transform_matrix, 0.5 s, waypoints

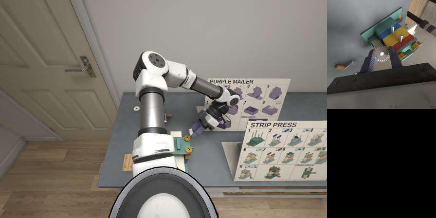R 564 -142 119, -35 62 -71, -90 -1 43, 36. Base. Head 0 50. Camera 247 0 674, 64 0 -77, 0 -100 0
matrix: -0.257 -0.902 -0.348 0.564 -0.788 -0.013 0.616 -0.142 -0.560 0.432 -0.707 0.119; gripper: 0.036
base: 0.000 0.000 0.000
head: 0.001 0.874

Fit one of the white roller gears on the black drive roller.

matrix: -0.433 -0.809 -0.397 0.500 -0.678 0.002 0.736 -0.167 -0.594 0.588 -0.549 0.078; gripper: 0.000
